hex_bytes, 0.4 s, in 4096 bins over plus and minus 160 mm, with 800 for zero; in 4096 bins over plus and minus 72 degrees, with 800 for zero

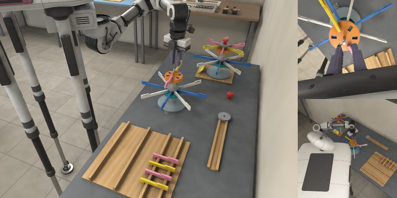R 119 490 911, 0 100 -1, 78 -1 -62, 20. Base. Camera 1538, 0 61 79, 100 1 0

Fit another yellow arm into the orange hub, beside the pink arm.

3AC99F83D80F7FEA99BCD800800800
